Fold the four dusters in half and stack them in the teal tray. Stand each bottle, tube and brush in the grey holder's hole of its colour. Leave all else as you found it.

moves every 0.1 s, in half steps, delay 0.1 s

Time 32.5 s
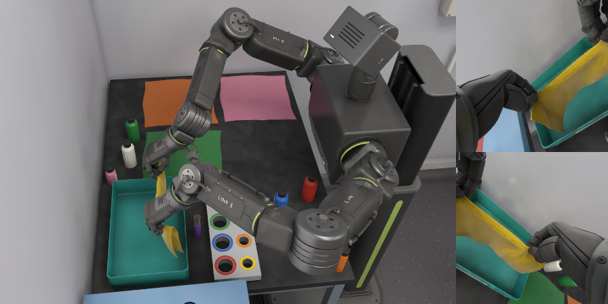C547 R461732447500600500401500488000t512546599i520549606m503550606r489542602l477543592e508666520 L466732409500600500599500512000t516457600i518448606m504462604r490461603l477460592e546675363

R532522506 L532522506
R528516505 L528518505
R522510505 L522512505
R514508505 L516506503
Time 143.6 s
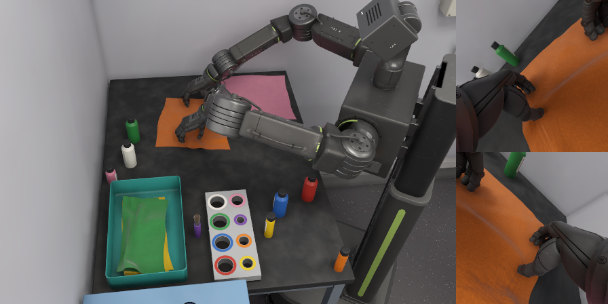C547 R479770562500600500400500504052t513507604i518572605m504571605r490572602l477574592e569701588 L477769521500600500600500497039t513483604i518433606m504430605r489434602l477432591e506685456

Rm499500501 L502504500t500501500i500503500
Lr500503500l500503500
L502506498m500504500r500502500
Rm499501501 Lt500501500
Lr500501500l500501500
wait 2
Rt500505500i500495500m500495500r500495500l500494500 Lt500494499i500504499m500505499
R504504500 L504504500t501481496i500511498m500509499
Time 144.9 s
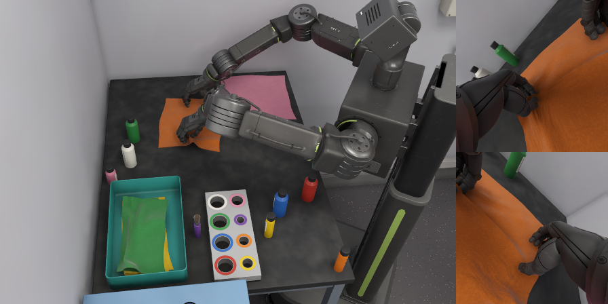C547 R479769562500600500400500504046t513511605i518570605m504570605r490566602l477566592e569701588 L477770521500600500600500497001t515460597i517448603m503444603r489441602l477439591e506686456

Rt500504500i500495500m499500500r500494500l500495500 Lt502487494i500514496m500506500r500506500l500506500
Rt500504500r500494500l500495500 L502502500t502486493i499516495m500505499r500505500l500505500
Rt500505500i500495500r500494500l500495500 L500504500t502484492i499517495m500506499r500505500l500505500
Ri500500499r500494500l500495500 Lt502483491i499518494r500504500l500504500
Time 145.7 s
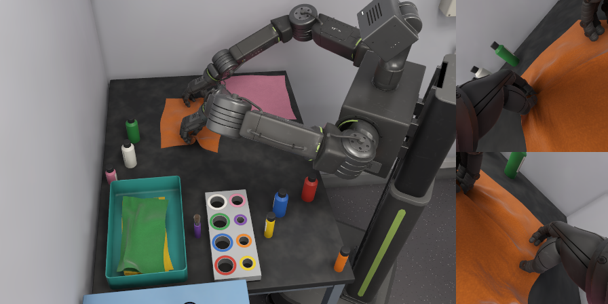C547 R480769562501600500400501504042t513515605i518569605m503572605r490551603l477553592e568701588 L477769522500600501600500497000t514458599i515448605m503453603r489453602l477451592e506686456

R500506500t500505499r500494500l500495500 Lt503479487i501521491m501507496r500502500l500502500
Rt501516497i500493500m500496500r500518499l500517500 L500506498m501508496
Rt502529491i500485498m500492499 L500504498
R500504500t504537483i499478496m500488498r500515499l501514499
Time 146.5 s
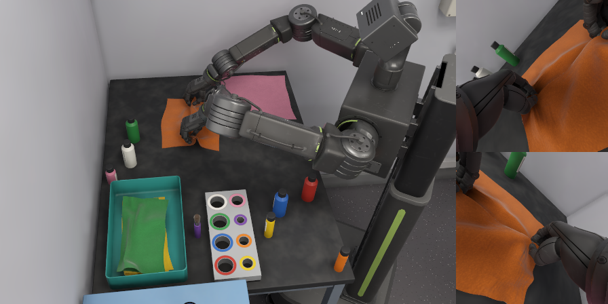C547 R479770562500600500400500504000t515549594i517557604m503559603r489562602l477564592e568701588 L477769521500600501600500497000t515458599i517448605m504453604r489456602l477454592e506685456

Rt501509496i499483495r500496500l500496500 Lr500501500
Rt501510494m500494498r500497500l500497500 Lt503478486m500509496l500501500
Rt501510494i500482494m501493498r500498500 Li500522490
R502506500i500482494l500498500
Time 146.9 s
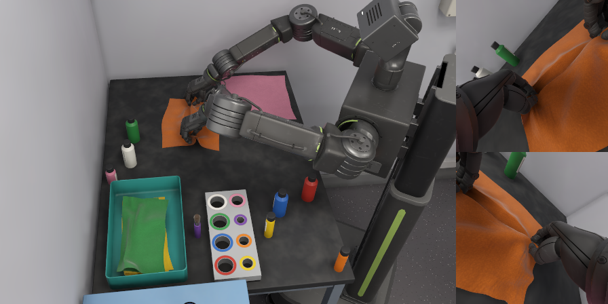C547 R479770562500600500400500503000t516550595i517557605m503557604r489556602l477558592e569701588 L477769521500600501600500497000t514459600i516449606m504454604r489456602l477455592e506685456

Rr500499500
Rt501511494m500493498 Lr500501500
Ri499481494 Lt502477486
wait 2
Rr500499500 Li498523490l500501500
hold
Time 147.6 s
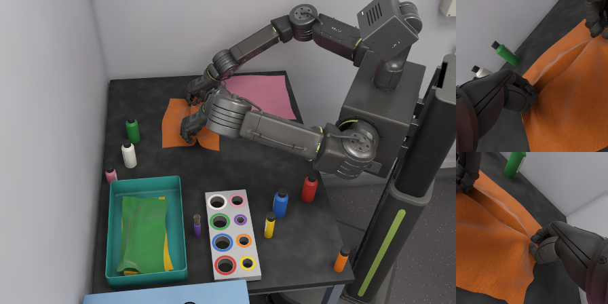C547 R480770562500600500400500504000t516550595i518558605m503557604r490554602l477556592e569701588 L477769521500600501600500497000t516458600i518448606m504454605r489458602l476456592e506685456

R500504500 L500504502
R500502500 L500500500t502477485m500509495
R500496500 L500496500
R500490500l500499500 L500490500
R502480498t501511493i499480493 L500480500i498524489r500501500
R504472498m500493498 L502472500
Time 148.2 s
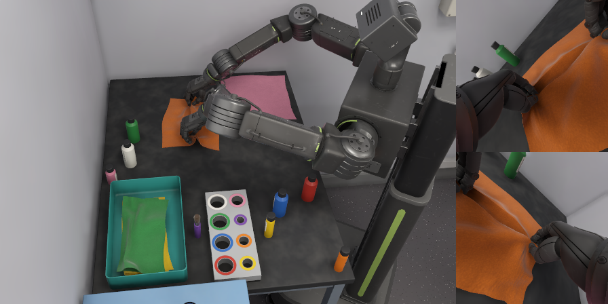C547 R479769562501600500400501504000t516550595i518558605m503557604r490554602l476556592e569701588 L477769521500600500600500497000t516458600i518448606m504455604r489458602l476456592e506685455

R504466496 L502466498500502500500
R502462496500502500500 L500462498
R500458496m501493497 L500460498
R502454496500504500500i500479493 L498454500500502500500
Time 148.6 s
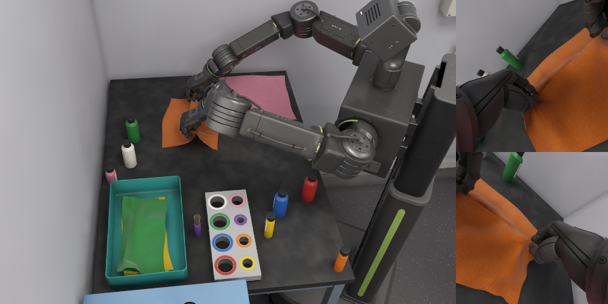C547 R479764562501600500400501504000t515550595i517558605m503556604r490554602l476555592e569698589 L477763521500600500600500496000t516458600i519448606m504455604r489459602l476456592e506682454

R502450496r500499500 L500452500498504500500e506472492
R502448494500504500500 L500450498498506500500e507472490
R502448494500504500500t501512493 L498450498e507472490
R502448494500504500500 L498450498500504500500e507476486
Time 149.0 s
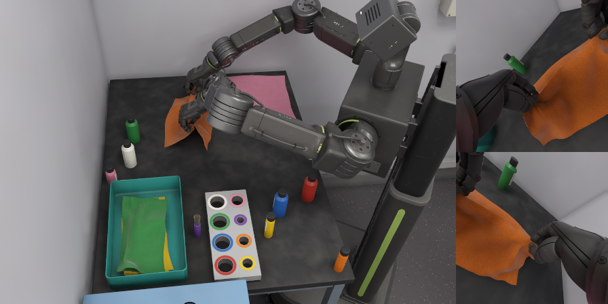C547 R479756561501600500400501506000t516550595i518558605m504556604r490553602l476555592e570694589 L477755521500600500600500494000t516458600i519448606m504455604r489459602l476456592e507677452

R502450492500506500500 L496450498500504500500e507476486
R502450492500506500500m500492497l500499500 L498450496500506500500
R505448488500506500500 L496448494500508500500
R505448486500506500500 L497448490500508500500
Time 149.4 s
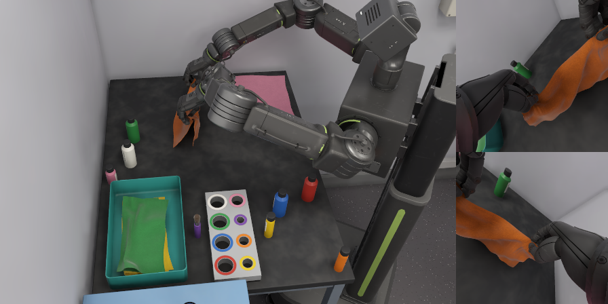C547 R479747560501600500400501509000t516551596i518558605m504557604r490553602l476555592e570689589 L476747521500600500600500491000t516458600i519448606m504455604r489459602l476456592e508673449

R507450480500508500500 L495450484500508500500
R507450478500510500500 L495450482500508500500
R507450476500510500500 L493450478500510500500
R507450474500510500500 L493450476500510500500
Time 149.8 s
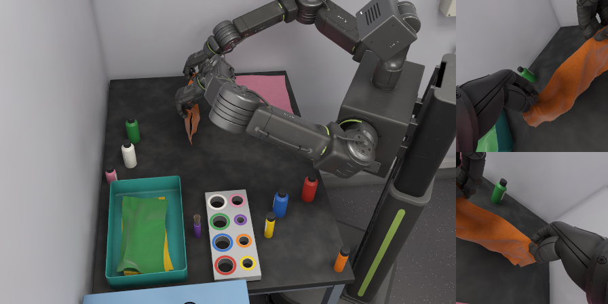C547 R480738557501600500401501514000t516551596i518558605m504557604r490553602l476554592e571684588 L475738519500600500599500486000t516458600i519448606m504455604r489459602l476456592e509669444

R507452472500510500500 L491452474500512500500e508482464
R508454470502512500500 L491454474500512500500e510482464
R508456470502512500500 L491458474500512500500
R508458468500512500500 L491458472500510500500
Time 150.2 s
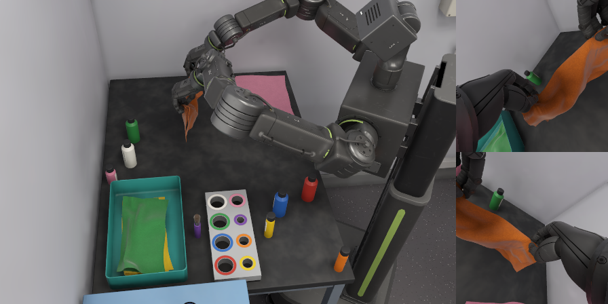C547 R481730553500600500402500520000t516551596i518558605m504557604r490553602l476554592e570679586 L473729515500600500598500479000t516458600i519448606m504455604r489459602l476456592e511666437

R508460468500512500500 L491462472500510500500
R508464466500512500500 L491462472500512500500
R508466464500512500500 L492466470500512500500
R508466462500512500500 L492466468500512500500
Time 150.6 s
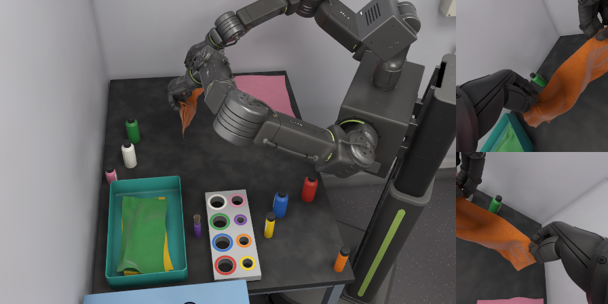C547 R482723547500600500404500528000t516551596i518558605m504557604r490553602l476554592e569675582 L471723510500600500596500472000t516458600i519448606m504455604r489459602l476456592e512664430

R508468460500512500500e488472467 L492468468500512500500
R506472462500512500500e490464463 L492472468500512500500
R506476464500510500500e492458460 L492476470500512500500
R506478468500510500500e494460460 L493478472500510500500
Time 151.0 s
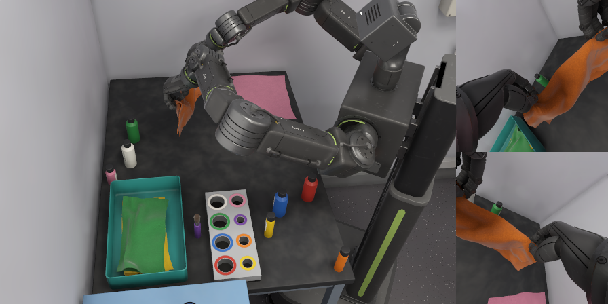C547 R483717540500600500406500535000t516551596i518558605m504557604r490553602l476554592e567670577 L469717504500600500594500465000t516458600i519448606m504455604r489459602l476456592e513664423

R506482470500508500500e496466464 L495482476500508500500
R505484474500508500500e496476470 L497484480500508500500
R505488480500506500500e495484476 L497488484
R505490486t501512492 L499492488500504500500
